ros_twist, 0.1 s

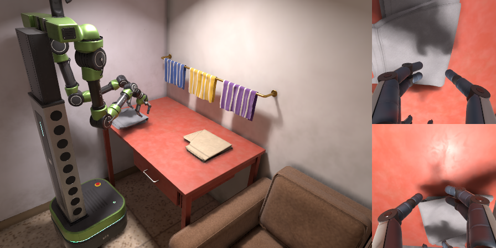R 493 -91 898, 10 -2 -99, -99 12 -11, 44, tips 0 -31 146, 12 30 147, -12 30 147. L 527 81 898, 10 -2 -99, 99 -5 10, 44, tips 0 31 145, 12 -30 146, -12 -30 146. Base. Camera -499 -1526 1747, 62 62 -47, 72 -69 4

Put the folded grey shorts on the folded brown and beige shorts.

right_twist: {linear: {x: 0.015, y: 0.024, z: -0.004}, angular: {x: 0.03, y: 0.09, z: 0.00}}
right_gripper: {position: 0.044}
right_thumb: {thumb_x: 0.000, thumb_y: 0.000, thumb_z: 0.000}
right_index: {index_x: 0.000, index_y: 0.000, index_z: 0.000}
right_middle: {middle_x: 0.000, middle_y: 0.000, middle_z: 0.000}
left_twist: {linear: {x: 0.018, y: 0.033, z: -0.003}, angular: {x: 0.03, y: 0.09, z: 0.09}}
left_gripper: {position: 0.044}
left_thumb: {thumb_x: 0.000, thumb_y: 0.000, thumb_z: 0.000}
left_index: {index_x: 0.000, index_y: 0.000, index_z: 0.000}
left_middle: {middle_x: 0.000, middle_y: 0.000, middle_z: 0.000}
cmd_vel: {linear: {x: 0.000, y: 0.000}, angular: {z: 0.00}}
